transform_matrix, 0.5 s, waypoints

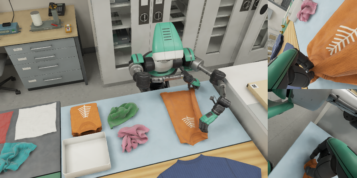R 309 206 824, -11 -1 -99, -10 99 0, 11, tips 15 28 125, 15 65 125, 7 43 74, -10 40 66, -22 39 60. L 722 125 865, 29 2 -96, -6 100 0, 0, tips 10 -49 120, 18 -58 125, 2 -58 126, -12 -51 121, -28 -53 109. Base. Camera 1444 -477 2077, -69 13 -71, 19 98 -1
right matrix: -0.989 -0.101 -0.106 0.309 -0.101 0.995 -0.008 0.206 0.107 0.002 -0.994 0.824; gripper: 0.011; thumb: 0.015 0.028 0.125; index: 0.015 0.065 0.125; middle: 0.007 0.043 0.074; ring: -0.010 0.040 0.066; little: -0.022 0.039 0.060
left matrix: -0.955 -0.057 0.292 0.722 -0.055 0.998 0.017 0.125 -0.293 0.000 -0.956 0.865; gripper: 0.000; thumb: 0.010 -0.049 0.120; index: 0.018 -0.058 0.125; middle: 0.002 -0.058 0.126; ring: -0.012 -0.051 0.121; little: -0.028 -0.053 0.109
base: 0.000 0.000 0.000

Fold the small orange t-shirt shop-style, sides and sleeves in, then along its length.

right matrix: -0.989 -0.101 -0.106 0.310 -0.101 0.995 -0.008 0.206 0.107 0.002 -0.994 0.833; gripper: 0.017; thumb: 0.015 0.023 0.125; index: 0.015 0.070 0.125; little: -0.021 0.039 0.060
left thumb: 0.020 -0.075 0.105; index: 0.020 -0.037 0.117; middle: 0.005 -0.046 0.120; little: -0.028 -0.054 0.109
